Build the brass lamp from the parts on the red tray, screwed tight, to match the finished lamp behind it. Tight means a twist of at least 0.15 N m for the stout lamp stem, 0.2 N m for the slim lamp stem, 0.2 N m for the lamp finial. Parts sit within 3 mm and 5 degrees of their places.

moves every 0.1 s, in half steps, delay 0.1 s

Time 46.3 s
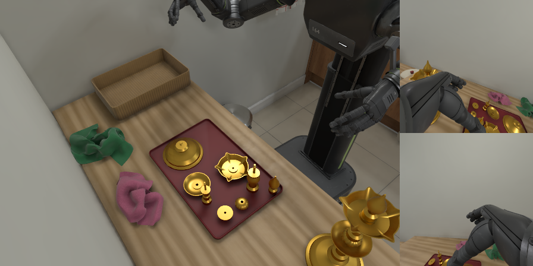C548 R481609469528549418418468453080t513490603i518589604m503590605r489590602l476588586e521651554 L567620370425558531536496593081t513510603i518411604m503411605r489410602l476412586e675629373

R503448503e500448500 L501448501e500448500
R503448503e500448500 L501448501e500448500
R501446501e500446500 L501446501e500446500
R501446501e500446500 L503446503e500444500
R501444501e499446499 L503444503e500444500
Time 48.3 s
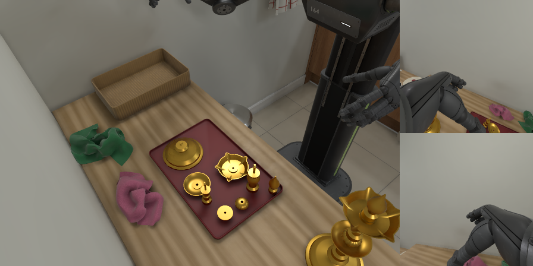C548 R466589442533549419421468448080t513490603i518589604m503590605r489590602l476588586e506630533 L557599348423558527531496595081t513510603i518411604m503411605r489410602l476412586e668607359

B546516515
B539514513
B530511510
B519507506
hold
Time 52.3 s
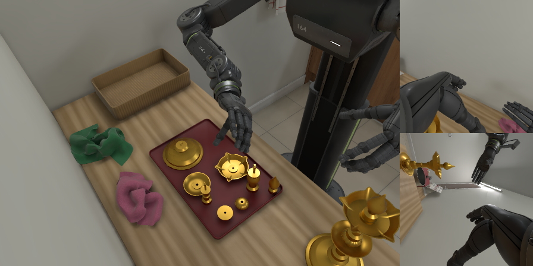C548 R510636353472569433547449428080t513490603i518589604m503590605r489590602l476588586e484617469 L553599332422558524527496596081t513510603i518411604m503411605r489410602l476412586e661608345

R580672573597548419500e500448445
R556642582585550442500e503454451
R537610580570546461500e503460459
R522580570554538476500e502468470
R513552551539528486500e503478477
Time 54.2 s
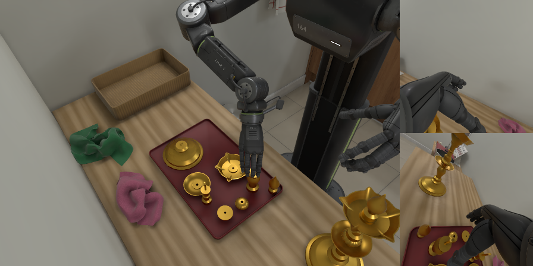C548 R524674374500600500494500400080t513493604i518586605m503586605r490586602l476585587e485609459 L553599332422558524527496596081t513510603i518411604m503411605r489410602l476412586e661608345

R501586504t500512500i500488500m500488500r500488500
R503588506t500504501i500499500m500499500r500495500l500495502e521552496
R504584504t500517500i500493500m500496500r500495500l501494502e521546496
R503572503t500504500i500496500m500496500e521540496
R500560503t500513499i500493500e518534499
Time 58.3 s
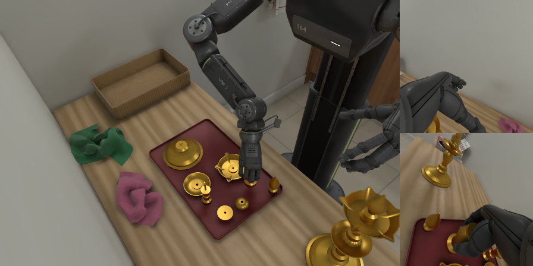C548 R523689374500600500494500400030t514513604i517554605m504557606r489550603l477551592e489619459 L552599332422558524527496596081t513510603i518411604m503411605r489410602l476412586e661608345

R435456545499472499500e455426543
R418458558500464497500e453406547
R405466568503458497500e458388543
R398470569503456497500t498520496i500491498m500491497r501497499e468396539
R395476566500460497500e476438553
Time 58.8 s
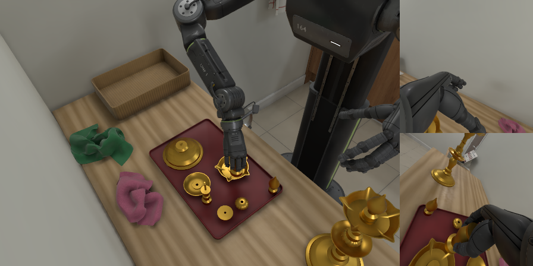C548 R509683384502600501517501401030t514513604i517554605m504557606r489550603l477551592e480601469 L552599332422558524527496596081t513510603i518411604m503411605r489410602l476412586e661608345

R395478563499462499500e484496573
R396482568499460499500e490534586
R396482573500458497500e496544578
R394484578499456496500e501540562
R397482578500458497500e503528544
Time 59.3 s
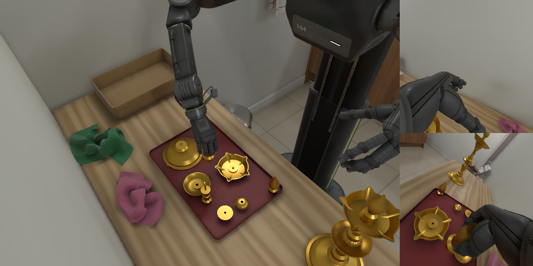C548 R487680398503600502545501410030t513513604i518554606m503557606r489550603l477551592e477604484 L552599332422558524527496596081t513510603i518411604m503411605r489410602l476412586e661608346

R402486576500460497500e503520527
R407488574500462500500e501514510
R428498560500466500500e502510496
R449506545500470500500
R472508526
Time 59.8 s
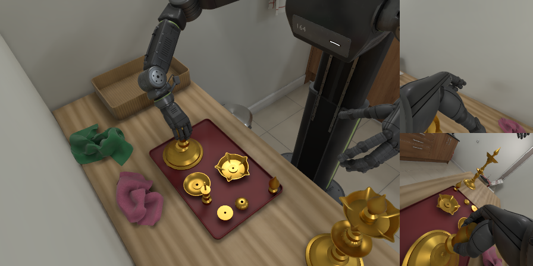C548 R468679412504600502567499426030t513513604i518554606m503557606r489550603l477551592e478607488 L552599332422558524527496596081t513510603i518411604m503411605r489410602l476412586e661608346

R488504514501490501500
hold
hold
Rt497520496i499492497m500491496r501496498
hold
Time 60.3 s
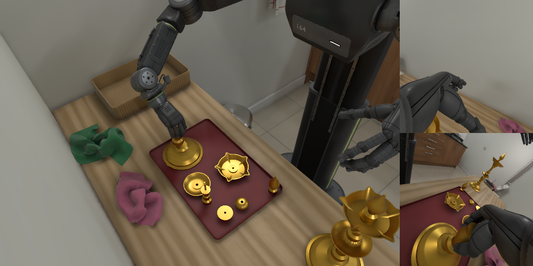C548 R465680414503600503572500430030t513513604i518554606m503557606r489550603l477551592e478608487 L552599332422558524527496596081t513510603i518411604m503411605r489410602l476412586e661608346

R504496502
R513496502m501491496r501495498
R517496503501500499500
R514496503
hold
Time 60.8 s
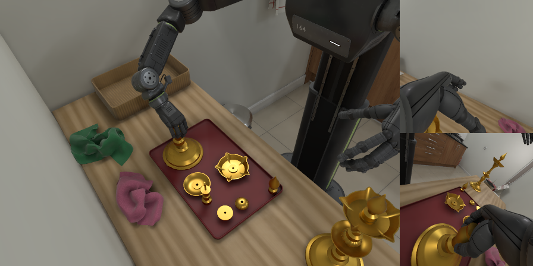C548 R467680414504600504572500430030t512513604i518554605m503557606r489551603l477551592e478608487 L552599332422558524527496596081t513510603i518411604m503411605r489410602l476412586e661608346

hold
hold
R501498501
R501502501
R503506503
R503510503
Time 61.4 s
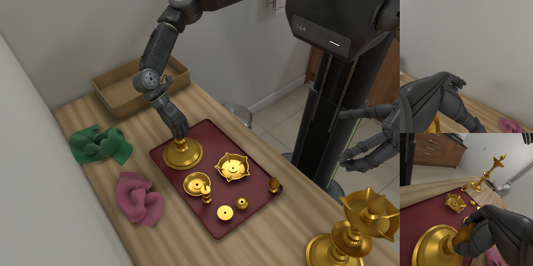C548 R467681414504600504572500430030t512512604i518554605m503557606r489551603l477551592e478609487 L552599332422558524527496596081t513510603i518411604m503411605r489410602l476412586e661608346

R501510501
R501510501
R501506501t499521496i500493498r501494497
hold
hold
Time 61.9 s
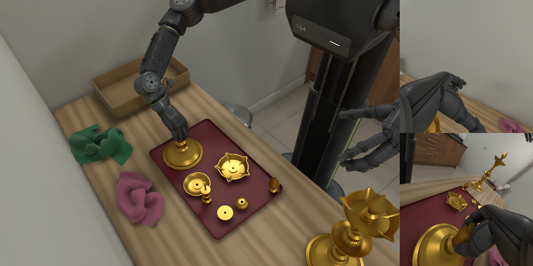C548 R467684415504600504572500430030t512512604i518554605m503556606r489550602l477551592e479610486 L552599332422558524527496596081t513510603i518411604m503411605r489410602l476412586e661608346

hold
R501496499499544501500t499520496i499494498r501495498
R500496497499588501500t499519497i499495499m500492497e494476563
R500496497499612501500t499518497
R499496499499614501500
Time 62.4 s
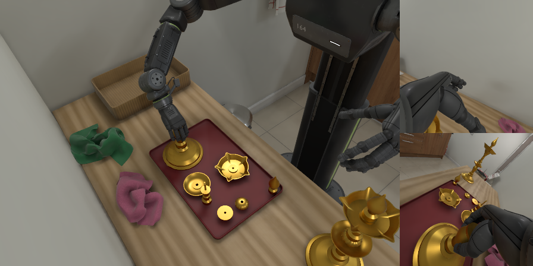C548 R467684414504600503541501409030t513513605i518554606m503557606r490551602l477551592e478607494 L552599332422558524527496596081t513510603i518411604m503411605r489410602l476412586e661608346

R499496496497604500500t498516497e488432517
R499496499496588498500
R501496499496572498500e493452493
R503496500497562497500m501492497
R503496500499562499500
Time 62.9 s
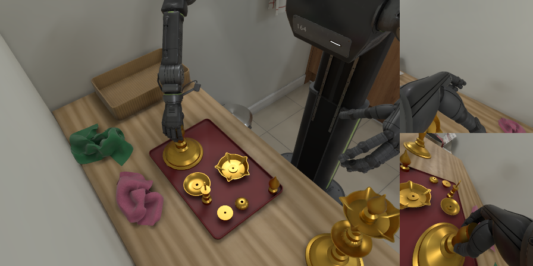C548 R467684413506600499476501403030t511512604i518554606m503557606r490551602l477551592e477597496 L552599332422558524527496596081t513510603i518411604m503411605r489410602l476412586e661608345

R500498500500580500500
R497496500499606501500
R493496501497628503500t502516498i500496499
R493496501498640504500e515572464
R493496504498642504500e510554432
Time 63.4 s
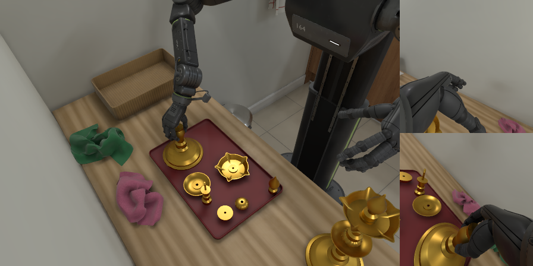C548 R465684412505600496420501441030t511513605i518554606m504557606r490552602l477551592e480611499 L552599332422558524527496596081t513510603i518411604m503411605r489410602l476412586e661608346

R496498504500640503500e501520402
R498496504500612503500e494486404
R501496504501568504500t502516498
hold
R503496503
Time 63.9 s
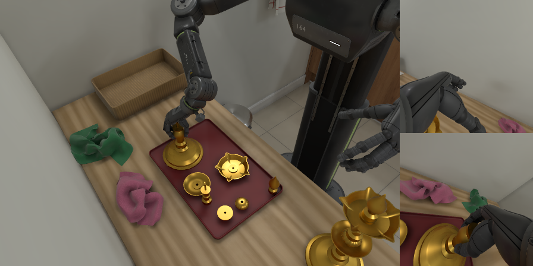C548 R464684413499600493400500506030t512513605i518554606m504557606r490551602l477551592e479612485 L552599332422558524527496596081t513510603i518411604m503411605r489410602l476412586e661608345

hold
hold
R504500502t501511498i499497499m500494498r500496498e499494490
R504500502501494499500t500503500i500499500m500498500r500499500e496484493
R506500500503456500500t500499500i500501500m500501500r500501500l500501500e490464512
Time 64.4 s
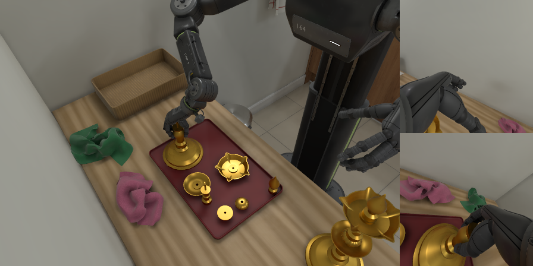C548 R464684413499600494400500505031t512512605i518555606m503557606r489551602l477551592e479610484 L552599332422558524527496596081t513510603i518411604m503411605r489410602l476412586e661608345

R510498502503414500500t500499500i500501500m500502500r501502500l500502500
R511498503504382502500t500498500i500502500r501502500l500503500
R511498506504370502500t500498500i500503500m500502500r500502500l500503500
R513500507504364502500t500495499i500508499m500507499r500508500l500508500
R511500509501368501500i500513499m500509499r500514499l500513501
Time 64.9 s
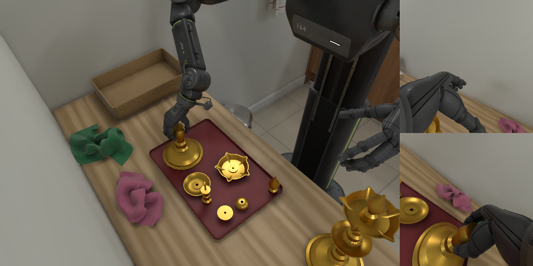C548 R466684413503600498425501434039t512509605i518559606m503562606r490556603l477556592e477602495 L552599332422558524527496596081t513510603i518411604m503411605r489410602l476412586e661608345

R507498507500398503500t500499500i500509500l500513500
R504498504497432503500t500503500m500503500r500508500l500509500
R504498504499456501500
R504498504499466501500e496472476
R504500504500468503500e497472470
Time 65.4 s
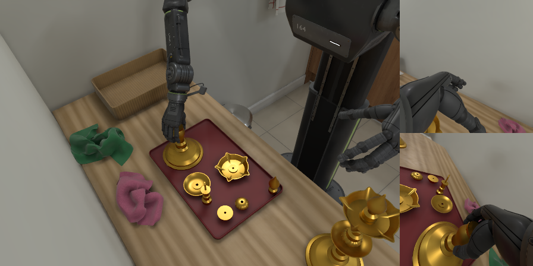C548 R466684414503600499470500405046t512509604i518569606m503568605r490569602l476570592e476592494 L552599332422558524527496596081t513510603i518411604m503411605r489410602l476412586e661608346

R507500504500468500500e497466462 Le497498497
R507500504501468501500e502454443
R503502500501472504500e498498483
R497502503500468506500
R496502507498454504500
